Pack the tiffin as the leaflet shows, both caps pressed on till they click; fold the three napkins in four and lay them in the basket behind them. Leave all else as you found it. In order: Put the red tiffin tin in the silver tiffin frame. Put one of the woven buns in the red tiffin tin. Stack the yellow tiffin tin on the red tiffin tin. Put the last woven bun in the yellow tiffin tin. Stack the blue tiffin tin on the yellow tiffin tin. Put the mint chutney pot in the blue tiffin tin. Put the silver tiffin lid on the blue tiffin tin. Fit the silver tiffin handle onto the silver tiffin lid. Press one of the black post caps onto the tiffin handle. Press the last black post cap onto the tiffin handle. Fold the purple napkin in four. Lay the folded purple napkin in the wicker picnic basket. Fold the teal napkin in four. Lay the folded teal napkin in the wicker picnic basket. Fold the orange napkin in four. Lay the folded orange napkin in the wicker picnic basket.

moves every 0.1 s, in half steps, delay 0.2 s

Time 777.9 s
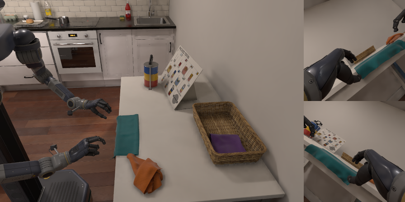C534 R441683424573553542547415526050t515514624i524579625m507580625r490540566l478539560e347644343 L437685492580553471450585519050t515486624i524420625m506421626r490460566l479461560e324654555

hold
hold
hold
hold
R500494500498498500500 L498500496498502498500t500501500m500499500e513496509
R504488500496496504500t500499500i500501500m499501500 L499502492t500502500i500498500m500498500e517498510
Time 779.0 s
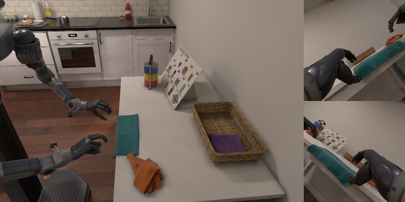C534 R443680424567560543550420534052t515513624i524580625m506580625r490540566l478539560e350639339 L437686489581551470452586518054t515488624i524418625m506419626r490460566l479461560e328655555

R523464508482482516500t500499500i500501500m500501500 L505510468499500494500t500503500i500497500m500497500e531514489
R525470512483480515500m500501500 L505510468499498494500e526516482
R529476517481480510500 L505510468498498496500t500503500i500497500m500497500e518520476
R532484521481480508500 L505510468498500496500e513522471
R534490525481478506500t500499500i500501500m500501500 L505510468499500494500t500503500i500498500m500497500
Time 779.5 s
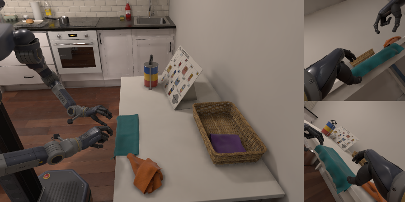C534 R450671426549577542553436556055t515512624i524582625m506582625r490540566l478539560e365623333 L439689480583547470456588516062t515491624i524415625m507415626r490460566l479461560e336659552

R536492527481476506500 L507508468497500494500
R534492527481478506500 L507508470496500496500i500499500
R520492518488488503500e551444539 L502504482
Re500510498 L498500496
Re482538482
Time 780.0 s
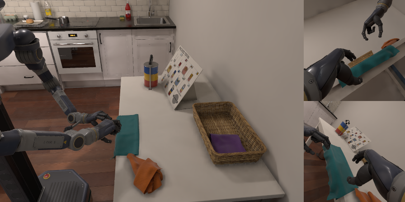C534 R459668432534587536543452576056t515511624i524582625m506583625r490540566l478539560e396590342 L442692471585542469460591514068t515495624i524412625m507412625r490460566l479461560e339664544

Re485532487
Re489526491
Re491524493
hold
Re494514495
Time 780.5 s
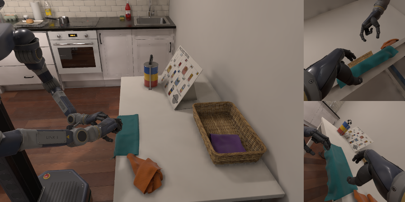C534 R460668432534588534542453577056t515511624i524582625m506583625r490540566l478539560e394596340 L442692470585542469460591514068t515495624i524412625m507412625r490460566l479461560e340664543

R498498502e492518495 L498498500t500501500i500499500m500499500
R511498509494492501500e526478518 L501502490500500498500
R526496520486482505500t500499500i500501500e566428552 L506506476498500496500t500502500i500498500m500498500
R536496529479476506500e579408577 L511510469498500496500
R537494533479476506500 L513510471498500496500t500502500i500498500m500498500
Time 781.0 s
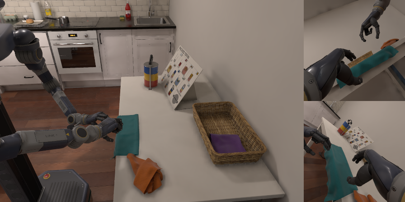C534 R461668433533588534541455579056t515511624i524582625m506583625r490540566l478539560e394597340 L442692470586542469461591514069t515495624i524411625m507411625r490460566l479461560e340665542

R533494531479478506500 L511508471499500494500
R529496531481478506500m500501500 L509506469499500494500t500502500i500498500m500498500
R527502535482478504500e543474582 L509506469499500494500
R527510539482478500500e538498572 L513506471498500496500
R523516538482480498500e532508563 L518504474498500496500
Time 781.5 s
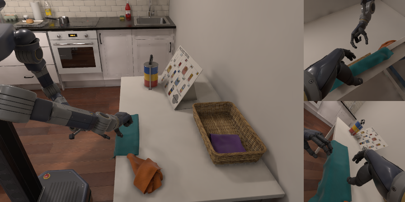C534 R470668441520595522524473593058t515510624i524583625m506583625r490540566l478539560e413577364 L446695461587537469465593512074t515498625i524409626m507409625r490460566l479461560e343670532

R519520538484480499500e529516559 L522502478498500496500
R515520535486482499500e525522552 L524500484e482512428
R513518533486484499500e520524546 L521500494e472508413
R511516531488486499500e518524544 L520500498e471500399
R511516529488486499500e516526542 L520500498e488496413
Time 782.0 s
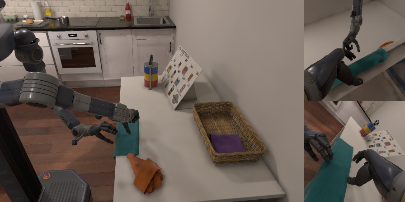C534 R476672451517598511505488599058t515510624i524583625m506584625r490540566l478539560e421579381 L452696454589533468469594511076t515498625i524408626m507408625r490460566l479461560e341673516

R512516527488486497500e515530537 L522494498e506496438
R508512521492490497500e510524527 L516494497
R503506512496494500500e507518517 L510496499
R499500506e505510510
R498498502e502506502
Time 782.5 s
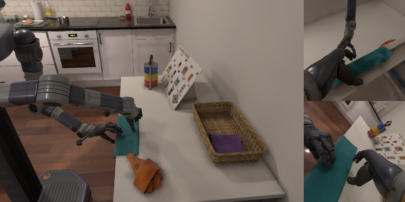C534 R480677458517598503493499600058t515510624i524583625m506584625r490540566l478539560e425585391 L458696454589534468468594511076t515498625i524408626m507408625r490460566l479461560e338673497

L496498500
hold
hold
hold
L496494502500500502500
L496490500t500495500i500502500m500503500r500500499l500500499
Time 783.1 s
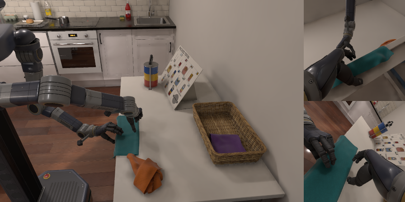C534 R480677458517599502491499600058t515510624i524583625m506584625r490540566l478539560e425586391 L458695453589534468468594511076t515498625i524408626m507408625r490460566l479461560e339673496

L496488500502498502500t500497500i500503500r500500501l501500500
L496486502502498504500t500496500i500502500r500501500
L496484500502498504500t501490500i500505500m500505499r500500498l500499498
L496484502502498504500t500499500i500501500m500501500r499500500l499500500
L494486499501500506500t500494500i500504500m500504500r500499499l500500499
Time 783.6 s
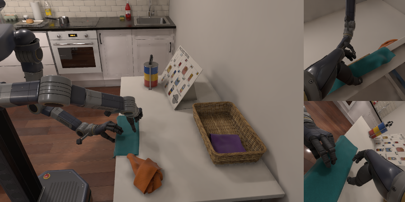C534 R480677458517599502491499600058t515510624i524583625m506584625r490540566l478539560e425586391 L458693453588536469466593512070t515495625i524410626m507410625r490460566l479461560e337673499

L494486499503500506500t500501500i500503500r500500501l500500501
L494486501503500506500t500496500i500502500l501500500
L494488499501500506500t500490499i500505500m500505499r500500498l500500499
L494488499501502506500t500497500m500505500r500500501l500500501
L492488501501502506500t500499500i500505500m500505500r500500501l500500501
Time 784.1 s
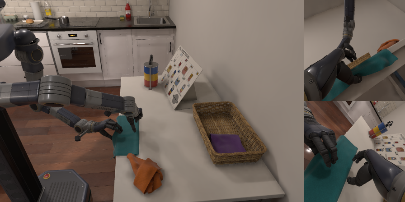C534 R480677458517599502491499600058t515510624i524583625m506584625r490540566l478539560e425586391 L457690453586542471461591514060t515489625i524415626m507415625r490460565l478461559e336674504

L490488499501502506500t500499500i500501500m500501500
L492490499503502506500t500490499i500504500m500503500r500500498l501500499
L492490501t500496500i500505500m500505500r500500501l501500500
L490492501502500504500i500505500r500500501
L490492501502500504500t500501500i500501500m499500500r500500501
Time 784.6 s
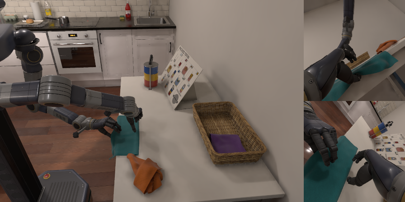C534 R480677458517599502491499600058t515510624i524583625m506584625r490540566l478539560e425586391 L456688453583547470456588516047t515482624i524420626m507420625r490460566l479461559e332673502

L492494501t500494499i500503499m500502499r500500499l500500499
L494496499500500502500t500499500i500502500m500502500r500500499l499500500
Lt500496500i500503500m500503500l500500499
Lt500503501i500500501m500501501r500500501l500500501
hold
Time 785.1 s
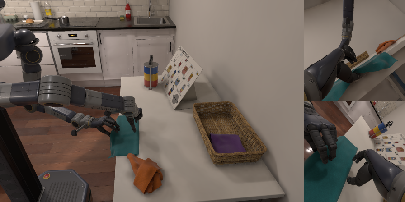C534 R480677458517599502491499600058t515510624i524583625m506584625r490540566l478539560e425586391 L454686453581550471453586517036t515477624i524426625m506426624r490460565l479461559e330672500

Lt500503500
hold
hold
Li500500499
hold
hold
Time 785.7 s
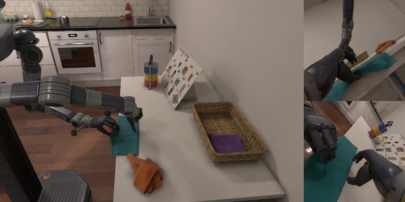C534 R480677458517599502491499600058t515510624i524583625m506584625r490540566l478539560e425586391 L454686453581550470453586517038t515480624i524426625m506426625r490460566l478461560e330672500

Lt500499500i500501500
Lt500497500i500503500m500503500
L496500502t500495499i500501500m500503499r500500499l500500499
Lt500498500i500502500m500503500
L496502502t500498500m500501500
L498502502502500502500t501493499i499504499m500503499r500500498l501500498
Lt500497500i500504500m500505500r500500501l501500501
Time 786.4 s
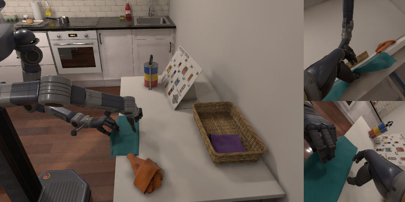C534 R480677458517599502491499600058t515510624i524583625m506584625r490540566l478539560e425586391 L454686453581550470453586517032t515476624i524429625m506430625r490460566l478461559e329672500

L498500502t500497500r500500501
Lt499499501i500502501m500504501l500500501
L496502502t500498500i500504500m500505500
Lt500497500i500504500m500505500
L496500502500500502500t500496500i500505500m500505500
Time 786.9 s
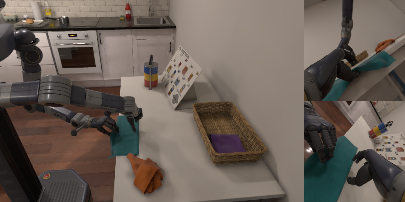C534 R480677458517599502491499600058t515510624i524583625m506584625r490540566l478539560e425586391 L454687453581551471452586518023t515472624i524433625m506435625r490460566l479461560e329672500

L496500502i500504500m500505500
L496502502t500497500i500505500m500505500
Lt500496500i500505500m500505500
L498500502502502500500t500496500i500505500m500505500
Lt500496500i500505500m500505500
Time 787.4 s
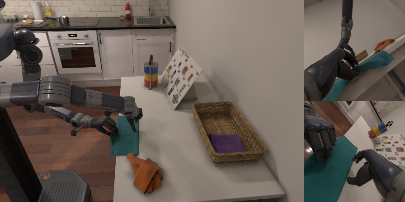C534 R480677458517599502491499600058t515510624i524583625m506584625r490540566l478539560e425586391 L454688453580552471451585518011t515467624i524440625m506443625r490460566l479461559e329672500

L498500502500500500500t500496500i500505500m500505500
Lt500496500i500505500m500506500
Lt500496500i500506500
Lt500495500i500506499
Lt500493500
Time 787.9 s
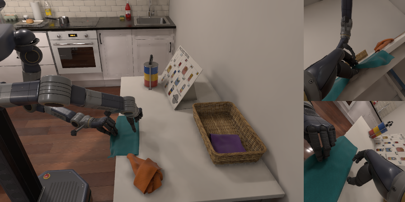C534 R480677458517599502491499600058t515510624i524583625m506584625r490540566l478539560e425586391 L454688453580552471451585519000t515463625i524448626m506450627r490460566l479461559e329672501

hold
Lt500488496i498505498m499507496r500500499
Lt501480492i497509496m499511494r500500497l500500497
Lt502475489i496512495m498514492l501500497
Lt502475490r500500497
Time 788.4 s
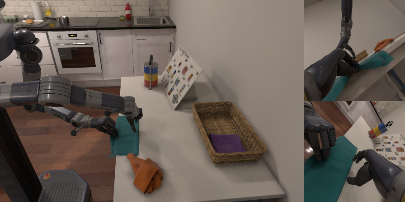C534 R480677458517598502491499600058t515510624i524583625m506584625r490540566l478539560e425586391 L454688453580552471451585519000t515462626i525450626m507449627r490460566l479461559e329672501

Lr500500497l501499498
Ll501500498
Lr500500497l500500498
Lr500500497l500500498
R498502502 Ll500500498
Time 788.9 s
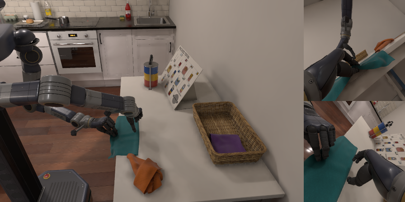C534 R480677458517599502491499600058t515510624i524583625m506584625r490540566l478539560e425586391 L454688453580552471451585519000t516462625i526452625m508450627r490460561l479460555e329672501

R498504502498500502500e502514500 Lr500499498l500499498
R500508500498500504500 Lr500499498l500499498
R500512498500500504500
R498516502499500506500e504530502 Lr499499499l500499499
R500518502499500508500
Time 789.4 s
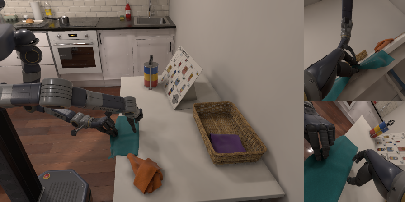C534 R480679458515599501491500600058t515510624i524583625m506584625r490540566l478539560e426588391 L454688453580552471451585519000t516462625i526452625m508450627r491459557l479459552e329672501

R500520500499500508500 Lr499499499l500499499
R498518502499500508500 Lr500498499
R498516502499500506500e503530508
R500514500500500504500e502532504
R500510500500500504500e500528504
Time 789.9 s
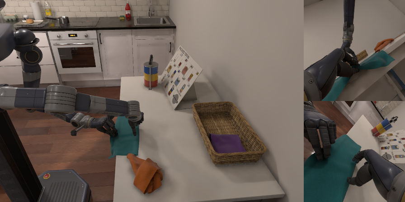C534 R480684458508600501491500600058t515510624i524583625m506584625r490540566l478539560e427595393 L454688453580552471451585519000t516462625i526452625m508450627r490458556l478458551e329672501

R498506502
hold
hold
hold
hold
hold
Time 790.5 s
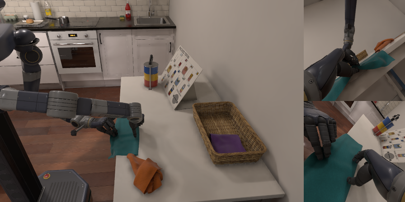C534 R480686459506600501491500600058t515510624i524583625m506584625r490540566l478539560e427600394 L454688453580552471451585519000t516462625i526452625m508450627r490457556l478458551e329672501

R498500500
hold
R498502500
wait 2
R498500500
R498502500
R498502500
R498502500t500504500i500498500m500498500
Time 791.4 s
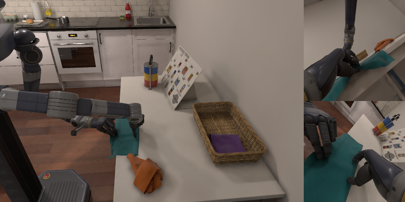C534 R480687458506600501491500600058t515510624i524583625m506584625r490540566l478539560e427601394 L454688453580552471451585519000t516462625i526452625m508450627r490457556l478458551e329672501

Rt500510500i500495500m500496500r500500498l501501498
Rt501516499i499492500m500493499r500500497l501500497
R498504500t501514499i499492500m500493499l501500497
Rt501514497i500491499m500492498r500500497l501500497
Rt500507499m500494499r500500497
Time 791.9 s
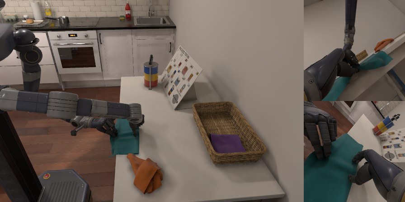C534 R480687459506600501491500600042t515521624i523578625m506578625r490540564l479539558e427601394 L454688453580552471451585519000t516462625i526452625m508450627r490457556l478458551e329672501

Rt500502500i500495500m500496500l500500498
Rt500498501r500500497l500500498
Rm500499501
Rt500498501i500498500r500501498l500501499
Rt500503500i500496500m500497500
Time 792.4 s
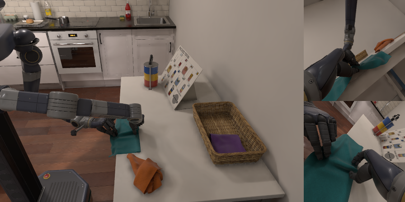C534 R480687459506600501491499600028t516529623i523572625m506571624r490540560l479539554e427601394 L454688453580552471451585519000t516462625i526452625m508450627r490457556l478458551e329672501

Rt500506499i500494499m500496499l500501499
Rt501512497i500492499m500493499r500501499l500501499
R498502498t501514496i499491498m500493498
Rt501512497i499492499m500494499r500501498l500501499
R498502498t500508498i499493499m500495499l500501499
Rt500505499m500496500r499501498l500501499
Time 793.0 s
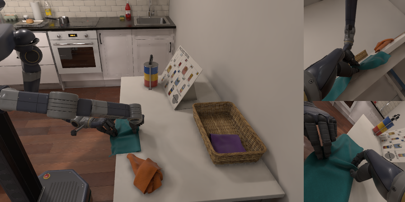C534 R480688459506600501491499600010t517538621i523564624m506564623r490541558l478541553e427601394 L454688453580552471451585519000t516462625i526452625m508450627r490457556l478458551e329672501

R498502500t500505499i500495499m500495499l500500499
R500504500r500501499
Rt500503499
R498504498t499500500i500497500m500498500
Rt499498502i500499501m500499501
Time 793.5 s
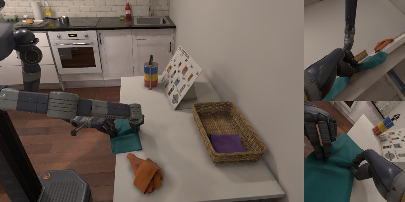C534 R481688459506600501491499600000t517544621i523559623m506559623r490543556l478542551e427602394 L454688453580552471451585519000t516462625i526452625m508450627r490457556l478458551e329672501

Rt499503500i500497500m500497500
Rt500509497i499494499m499495498
Rt501512495i499493498m499493497
Ri499492498
hold
R498504498
Rt501512495
Ri499492497m500494498
hold
hold
Rt501513495m500493497
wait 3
R498502498 L498496500500500502500
R498498498 L498492500
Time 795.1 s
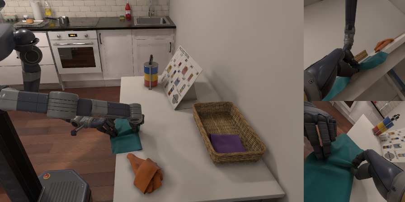C534 R481687459506600501491499600000t517542622i523557625m506557624r490543556l478542551e427601394 L454688453580552471451585519000t516462625i526452625m508450627r490457556l478458551e329672501

R498490498 L500488500502500504500
R496482498 L500480500502500504500
R496474498 L498472498501500506500
R496468498 L498468498501500508500
R498464498498500498500 L500466498503500508500
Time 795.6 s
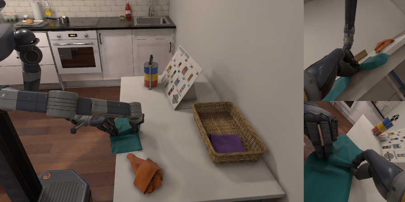C534 R480685458506600501491500600000t517542622i523557625m506556624r490543556l478542551e427600393 L454685453578556471448583519000t516461625i526452625m508450627r490457556l478458551e329672501

R498466498 L500466498503500506500
R498468496498500498500 L498468498501500506500
R499468494 L498468498501500506500
R499466494498500498500 L498466498503500506500
R499466494 L498466498503500506500
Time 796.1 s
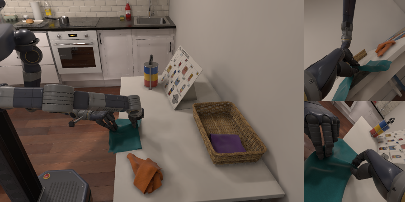C534 R481676457507600499491501600000t517542622i523557625m506556624r490543556l478542551e426593391 L454677452574562472442579521000t516461625i526452625m508450627r490457556l478458551e330672501

R497468494498500498500 L498468496501500506500
R497468494 L500468496501500506500
R499466494498500498500 L498466496501500506500e522502504
R499468494498500498500 L498468496503500506500
R497468494498500498500 L496468496503500506500
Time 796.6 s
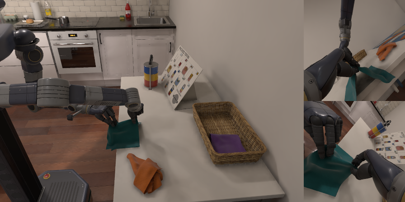C534 R481667455509600498491503600000t517542622i523557625m506556624r490543556l478542551e425586389 L454668451570567474437574523000t516461625i526452625m508450627r490457556l478458551e333673502

R497468494498500498500 L496468496501500506500
R499466492498500498500 L497466492502500504500
R497468492498500498500e495490490 L499466494502500504500
R499468494498500498500e495492490 L499468494501500506500
R499468494498500498500 L499468494501500506500
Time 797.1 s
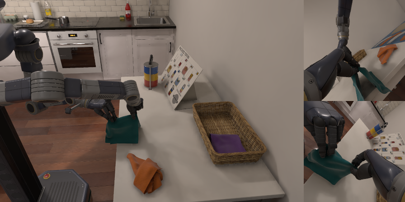C534 R481659453511599496492505600000t517542622i523557625m506556624r490543556l478542551e423579387 L454660450566572476433570525000t516461625i526452625m508450627r490457556l478458551e337673495

R497466494498500498500 L497466494502500504500
R497468494498500498500 L497466494502500504500
R496472496498500498500 L498472496502500504500
R496478498 L498478498502500504500
R498484498498500500500 L498486498
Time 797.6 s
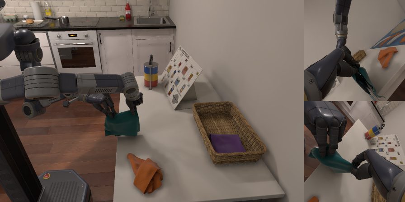C534 R481650451513599495492506599000t517542622i523557625m506556624r490543556l478542551e421575384 L454651448562575477429566526000t516461625i526452625m508450627r490457556l478458551e339670483

R498490500 L498492498500500502500
hold
hold
hold
R498500500500500498500
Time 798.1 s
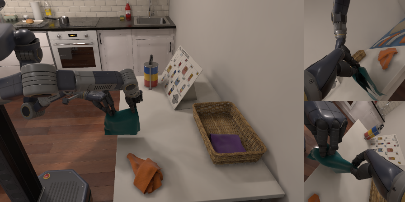C534 R481648451514599494492507599000t517542622i523557625m506556624r490543556l478542551e420573384 L454649447560577478428564526000t516461625i526452625m508450627r490457556l478458551e341668478

hold
hold
hold
hold
hold
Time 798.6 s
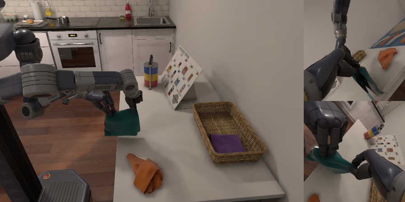C534 R481648450514599494492507599000t517542622i523557625m506556624r490543556l478542551e420572384 L454649447560577478428564526000t516461625i526452625m508450627r490457556l478458551e341668478

hold
hold
hold
hold
hold
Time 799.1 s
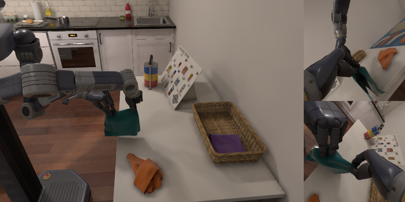C534 R481648450514599494492507599000t517542622i523557625m506556624r490543556l478542551e420572384 L454649447560577478428564526000t516461625i526452625m508450627r490457556l478458551e341668478

hold
hold
hold
hold
hold
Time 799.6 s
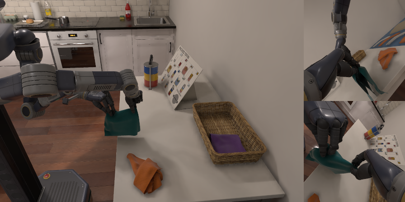C534 R481648450514599494492507599000t517542622i523557625m506556624r490543556l478542551e420572384 L454649447560577478428564526000t516461625i526452625m508450627r490457556l478458551e341668478

hold
R498500502 L498500502
R498502504 L498504504
R497508508 L497508508500500498500
R499512510 L499512510
R499516514498500500500 L499518514500500498500
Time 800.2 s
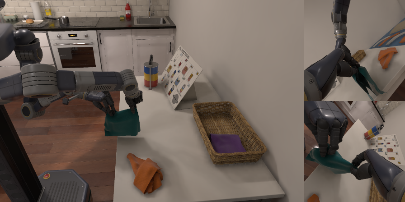C534 R481648451514599494492507599000t517542622i523557625m506556624r490543556l478542551e420573384 L454649448560577478428564526000t516461625i526452625m508450627r490457556l478458551e341668478

R499518516498500498500 L499522516498500496500
R498518518498500498500 L498518520e496516546
R498516520 L498514522496500496500e498514546
R498512522498500498500 L496512524492500495500
R498508524496500498500 L496510526490500497500
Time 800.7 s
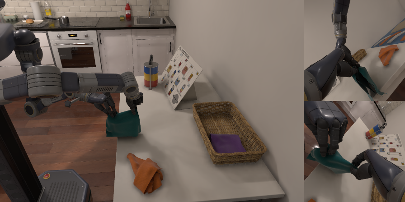C534 R481653455515599493492509599000t517542622i523557625m506556624r490543556l478542551e422575387 L455654452562575477430566526000t516461625i526452625m508450627r490457556l478458551e339671487

R495506528496498498500 L495506528488500497500
R495504528 L495508530488500497500
R495504528496500498500 L495508530488500497500
R495506528 L495508530490500497500
R495506528498500498500e508516521 L495508530490500497500
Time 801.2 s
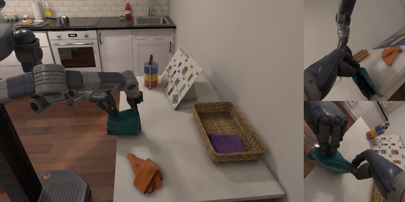C534 R481656461516598490491511599000t517542622i523557625m506556624r490543556l478542551e423577393 L455657459565570470432571519000t516461625i526452625m508450627r490457556l478458551e338673502

R496508526498500498500e509520517 L495508528488500497500
R496510522496500498500 L496510526488498497500
R496510522496500498500 L494514524488498497500
R494512522496500498500 L494516522488500497500
R494514520 L494516522488500497500
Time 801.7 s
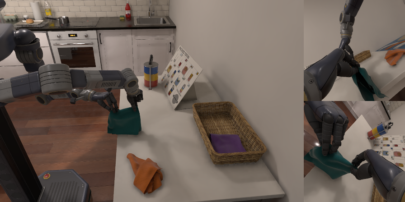C534 R481658468518598487492515599000t517542622i523557625m506556624r490543556l478542551e425579398 L455659466567565463434574511000t516461625i526452625m508450627r490457556l478458551e338672521

R496518518496500498500 L494518522488500495500
R496518518 L494518522488500495500
R494518520496498498500 L494520522488498497500
R496518518e504522520 L494520520488498497500
R496520518496500498500e504526518 L496522518488500497500
